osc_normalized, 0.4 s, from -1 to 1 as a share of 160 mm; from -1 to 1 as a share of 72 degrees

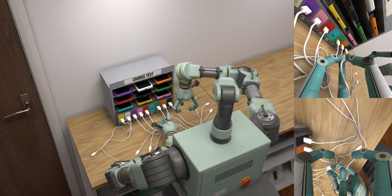R 496 -147 115, -1 0 -100, -98 21 1, 46, tips 0 -31 133, 27 16 133, -27 15 131. L 511 -57 79, 93 -32 -17, 15 -11 98, 2, tips 0 14 145, 6 -4 143, -3 -5 143. Base. Camera -544 495 1253, 69 -30 -66, -42 -91 -3

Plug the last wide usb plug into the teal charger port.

[0.006, 0.002, -0.075, -0.001, -0.003, 0.459, 0.33, 0.000, -0.001, -0.008, 0.000, 0.000, 0.000, 0.000, 0.002, 0.006, 0.259, 0.094, -0.114, -0.033, -0.036, 0.162, 0.46, 0.000, 0.020, 0.019, 0.017, -0.010, 0.036, -0.015, -0.010, 0.035, 0.000, 0.000, 0.000]
